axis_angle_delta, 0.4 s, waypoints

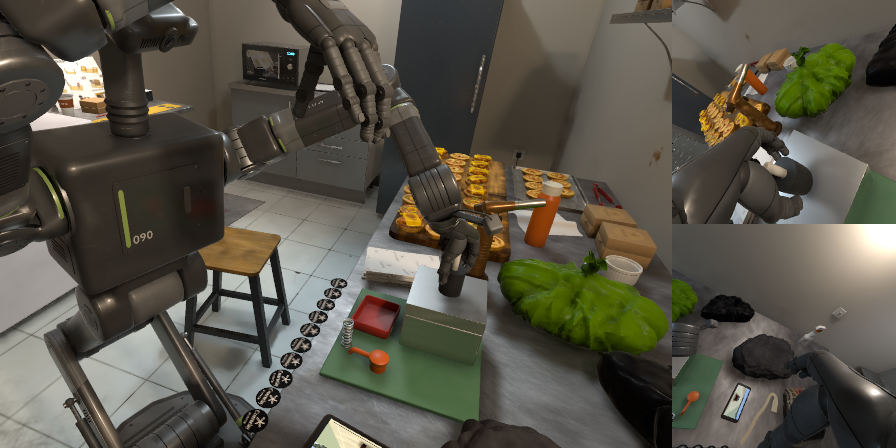R 434 45 502, 0 0 -100, 100 0 0, 96, tips 15 -12 123, 21 106 124, 4 106 125, -13 107 122, -28 104 102. L 513 360 169, 0 0 -100, -17 -99 0, 56, tips 14 -11 124, 23 -82 125, 6 -82 126, -10 -42 59, -22 -41 53. Base. Camera 716 -326 606, -53 71 -46, 78 62 7

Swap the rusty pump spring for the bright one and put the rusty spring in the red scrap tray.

right position: 0.0 0.0 0.0; rotation: -0.54 -0.83 0.10 0.1
left position: -0.1 -0.1 0.0; rotation: 0.00 0.00 -1.00 53.6; gripper: 5.5; thumb: 0.0 0.0 0.0; index: 0.0 0.0 0.0; middle: 0.0 -0.1 0.0; ring: 0.0 0.1 0.5; little: 0.0 0.2 0.6
base: 0.0 0.0 0.0
